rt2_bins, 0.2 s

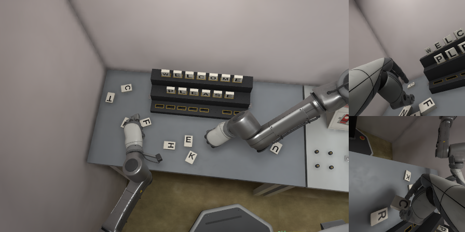R 519 15 939, 47 -11 -87, -34 89 -29, 16, tips 15 27 134, 17 72 135, 7 48 68, -11 45 61. L 629 314 953, 59 -9 -80, -81 -5 -59, 19, tips 15 -26 134, 17 -76 135, 7 -47 80, -11 -43 71. Base. Camera 198 185 2088, 35 -1 -94, -19 -98 -6

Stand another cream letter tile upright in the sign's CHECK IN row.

0 167 150 132 147 87 98 251 128 128 128 128 128 128 128 128 128 128 128 128 127 163 121 98 157 169 209 128 128 128 128 128 128 128 128 128 128 128 128 128 128 128
